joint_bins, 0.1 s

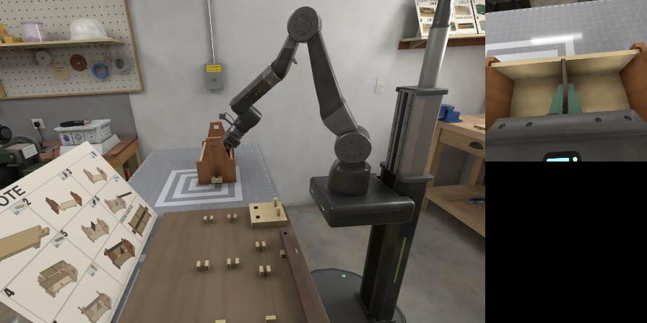R joints 25 32 97 63 20 -80, 569 -190 78, 71 1 -71, 1 -100 0, 5. Torso joints 533. Base. Camera 479 835 453, -2 -93 -38, -100 4 -5

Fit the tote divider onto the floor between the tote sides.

128 128 128 128 128 128 58 128 128 128 128
